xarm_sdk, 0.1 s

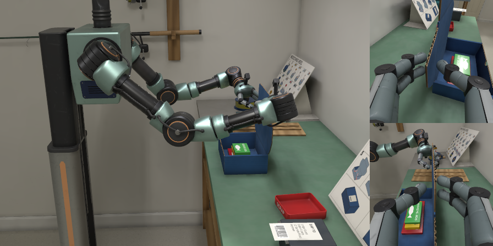R 626 -101 262, 1 98 -21, 100 0 2, 15, tips 0 -16 146, 12 16 146, -12 17 146. L 627 155 177, 25 -91 -34, -97 -26 -2, 15, tips 0 17 145, 12 -15 147, -12 -16 147. Base. Camera 319 -1524 664, 1 95 -31, 100 -2 -2
right.set_servo_cartesian([626.2, -101.1, 261.7, 174.2, -77.9, 95.6])
right.set_gripper_position(104)
right.move_thumb(0.0, -16.0, 145.7)
right.move_index(11.5, 16.4, 146.4)
right.move_middle(-11.5, 16.7, 146.2)
left.set_servo_cartesian([627.1, 155.0, 177.0, -176.7, -70.4, -78.1])
left.set_gripper_position(102)
left.move_thumb(0.0, 16.6, 145.5)
left.move_index(11.5, -14.8, 147.0)
left.move_middle(-11.5, -16.4, 146.6)
base.move(0.0, 0.0, 0.0)

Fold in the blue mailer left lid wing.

right.set_servo_cartesian([626.2, -101.1, 261.6, 174.2, -77.9, 95.6])
right.set_gripper_position(41)
right.move_thumb(0.0, -10.0, 145.7)
right.move_index(11.5, 12.6, 146.4)
right.move_middle(-11.5, 12.7, 146.2)
left.set_servo_cartesian([627.1, 155.1, 177.0, -176.6, -70.4, -78.1])
left.set_gripper_position(37)
left.move_thumb(0.0, 11.6, 145.5)
left.move_index(11.5, -8.8, 147.0)
left.move_middle(-11.5, -11.4, 146.6)
base.move(0.1, 0.0, 0.0)
